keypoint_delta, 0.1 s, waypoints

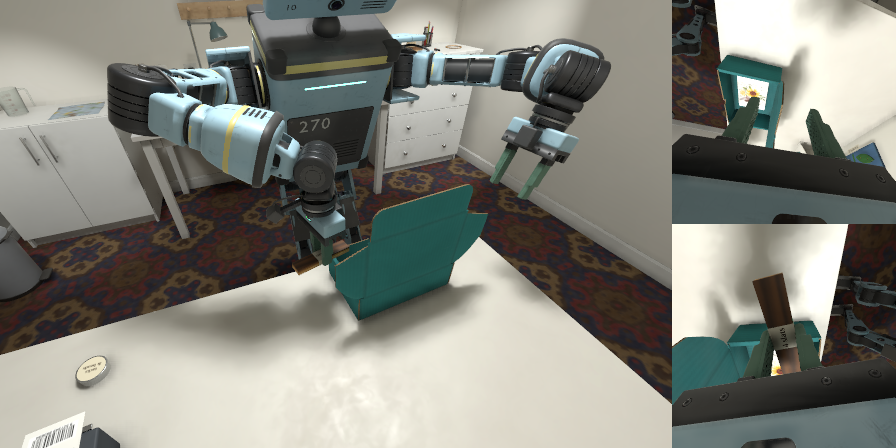R -41 457 481, 0 100 1, -56 0 83, 27. L 348 335 547, -31 94 -16, 42 -2 -91, 60. Base. Camera 1391, -2 62 79, 100 2 0

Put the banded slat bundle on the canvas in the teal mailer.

R549501524495500505503500496 L500499500 B500500500
